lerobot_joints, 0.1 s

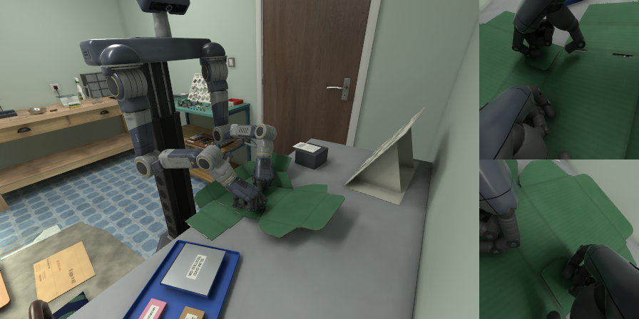R joints -5 8 -6 93 9 -62 -12, 493 -88 793, 5 2 -100, 92 39 5, 30, tips 16 16 107, 16 77 106, 6 44 74, -10 41 66, -21 39 60. L joints -18 12 8 88 24 -82 -28, 425 39 782, -26 -7 -96, -71 69 14, 30, tips 16 -15 107, 16 -78 107, 6 -44 74, -10 -40 66, -22 -39 60. Torso joints 597. Base. Camera 883 -583 1305, -58 68 -44, 77 63 -5
{"right_j1.pos": -5.3, "right_j2.pos": 7.6, "right_j3.pos": -6.5, "right_j4.pos": 93.2, "right_j5.pos": 8.9, "right_j6.pos": -61.6, "right_j7.pos": -12.3, "right_grip.pos": 31, "right_thumb_x.pos": 15.7, "right_thumb_y.pos": 15.6, "right_thumb_z.pos": 107.1, "right_index_x.pos": 16.1, "right_index_y.pos": 77.4, "right_index_z.pos": 106.5, "right_middle_x.pos": 5.9, "right_middle_y.pos": 43.8, "right_middle_z.pos": 73.9, "right_ring_x.pos": -9.7, "right_ring_y.pos": 40.6, "right_ring_z.pos": 65.8, "right_little_x.pos": -21.4, "right_little_y.pos": 39.1, "right_little_z.pos": 59.7, "left_j1.pos": -18.0, "left_j2.pos": 12.3, "left_j3.pos": 7.5, "left_j4.pos": 88.3, "left_j5.pos": 23.6, "left_j6.pos": -82.1, "left_j7.pos": -27.8, "left_grip.pos": 31, "left_thumb_x.pos": 16.2, "left_thumb_y.pos": -15.5, "left_thumb_z.pos": 107.0, "left_index_x.pos": 16.0, "left_index_y.pos": -77.5, "left_index_z.pos": 107.1, "left_middle_x.pos": 6.2, "left_middle_y.pos": -43.7, "left_middle_z.pos": 74.4, "left_ring_x.pos": -9.9, "left_ring_y.pos": -39.8, "left_ring_z.pos": 66.0, "left_little_x.pos": -21.7, "left_little_y.pos": -38.7, "left_little_z.pos": 59.7, "t1.pos": 596.8, "forward.pos": 0.0, "left.pos": 0.0, "turn_left.pos": 0.0}

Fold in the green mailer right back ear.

{"right_j1.pos": -5.1, "right_j2.pos": 7.6, "right_j3.pos": -6.3, "right_j4.pos": 93.7, "right_j5.pos": 9.2, "right_j6.pos": -62.1, "right_j7.pos": -12.7, "right_grip.pos": 32, "right_thumb_x.pos": 15.7, "right_thumb_y.pos": 15.4, "right_thumb_z.pos": 107.1, "right_index_x.pos": 16.1, "right_index_y.pos": 78.4, "right_index_z.pos": 107.5, "right_middle_x.pos": 5.9, "right_middle_y.pos": 43.8, "right_middle_z.pos": 73.8, "right_ring_x.pos": -9.7, "right_ring_y.pos": 40.6, "right_ring_z.pos": 65.8, "right_little_x.pos": -21.2, "right_little_y.pos": 38.9, "right_little_z.pos": 59.6, "left_j1.pos": -18.0, "left_j2.pos": 12.8, "left_j3.pos": 7.4, "left_j4.pos": 86.4, "left_j5.pos": 22.8, "left_j6.pos": -82.2, "left_j7.pos": -27.6, "left_grip.pos": 40, "left_thumb_x.pos": 15.7, "left_thumb_y.pos": -15.7, "left_thumb_z.pos": 107.2, "left_index_x.pos": 13.0, "left_index_y.pos": -93.5, "left_index_z.pos": 111.1, "left_middle_x.pos": 6.2, "left_middle_y.pos": -43.6, "left_middle_z.pos": 74.9, "left_ring_x.pos": -9.9, "left_ring_y.pos": -40.0, "left_ring_z.pos": 66.4, "left_little_x.pos": -21.5, "left_little_y.pos": -38.7, "left_little_z.pos": 59.8, "t1.pos": 596.0, "forward.pos": 0.1, "left.pos": -0.1, "turn_left.pos": 0.0}
